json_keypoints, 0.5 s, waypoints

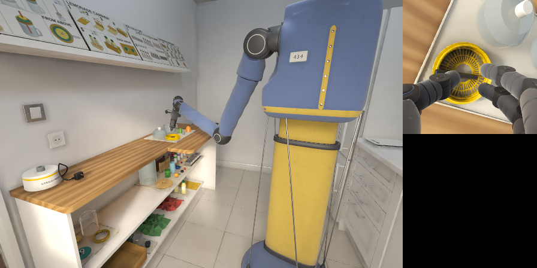R -150 -1031 965, -11 -40 -91, -79 -52 32, 26, tips 0 -25 177, 15 23 178, -15 23 178. Base. Camera 1051 50 1328, -81 -52 -26, -54 84 0
{"arm": {"points": [-137.1, -982.4, 1074.1, -132.2, -1018.7, 957.5, -168.7, -1042.4, 972.4], "thumb": [0.0, -25.2, 176.9], "index": [15.2, 23.4, 178.3], "middle": [-15.2, 23.3, 177.9]}, "base": [0.0, 0.0, 0.000]}

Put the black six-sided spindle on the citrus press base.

{"arm": {"points": [-156.1, -996.4, 1068.9, -145.0, -1006.2, 947.6, -160.2, -1048.3, 958.3], "index": [15.2, 23.3, 178.5], "middle": [-15.2, 23.6, 178.6]}, "base": [-0.4, -0.1, 0.001]}
